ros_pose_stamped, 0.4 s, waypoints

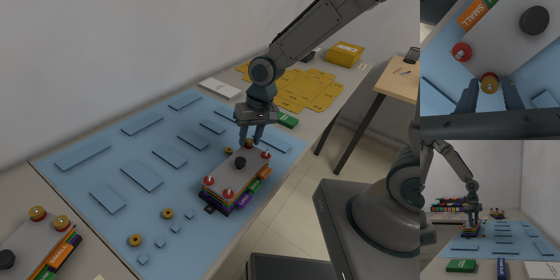R 371 -214 86, 0 0 -100, 95 33 0, 34. Base. Camera 483 361 543, 0 -77 -63, -99 -8 9
pose: {position: {x: 0.3709, y: -0.2144, z: 0.0857}, orientation: {x: 0.580, y: 0.815, z: 0.001, w: 0.001}}
gripper: {position: 0.0341}
base: {forward: 0.0000, left: 0.0000, turn_left: 0.000}

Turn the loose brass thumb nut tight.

pose: {position: {x: 0.3711, y: -0.2139, z: 0.0864}, orientation: {x: 0.571, y: 0.821, z: 0.000, w: 0.001}}
gripper: {position: 0.0131}
base: {forward: 0.0001, left: 0.0000, turn_left: 0.000}
